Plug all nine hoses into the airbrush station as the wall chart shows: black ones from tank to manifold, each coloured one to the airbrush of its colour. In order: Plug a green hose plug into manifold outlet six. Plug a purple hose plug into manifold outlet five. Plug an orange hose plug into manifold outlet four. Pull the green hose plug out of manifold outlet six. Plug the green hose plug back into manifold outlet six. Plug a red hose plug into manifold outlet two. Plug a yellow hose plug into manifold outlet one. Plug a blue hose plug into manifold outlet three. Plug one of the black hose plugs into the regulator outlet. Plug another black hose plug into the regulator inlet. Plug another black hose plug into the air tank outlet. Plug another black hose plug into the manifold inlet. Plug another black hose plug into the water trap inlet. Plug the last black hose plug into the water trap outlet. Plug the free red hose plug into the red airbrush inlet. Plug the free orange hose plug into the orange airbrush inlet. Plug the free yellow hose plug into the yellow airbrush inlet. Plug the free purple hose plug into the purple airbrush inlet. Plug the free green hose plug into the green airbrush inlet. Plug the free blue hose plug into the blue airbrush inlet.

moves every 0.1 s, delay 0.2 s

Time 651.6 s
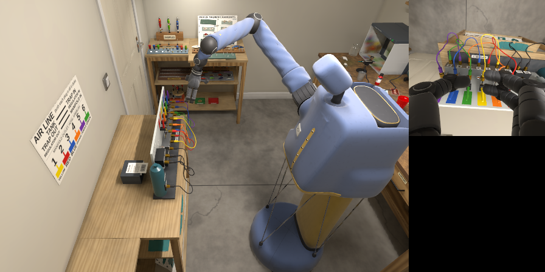C543 R477724576468595498507500400024t500476659i515522660m485522660e576643657

R513479482500502505500
R509486488
R504493494500500501500
hold
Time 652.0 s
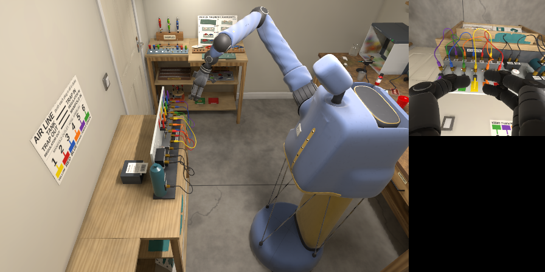C543 R483713567458591499503500400023t500476659i515522660m485522660e582633655

hold
hold
hold
hold
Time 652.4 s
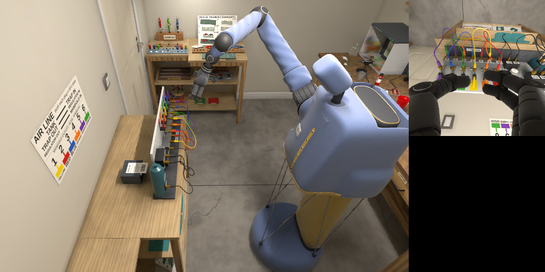C543 R484712567458591499503500400023t500476659i515522660m485522660e582633655

hold
hold
hold
hold
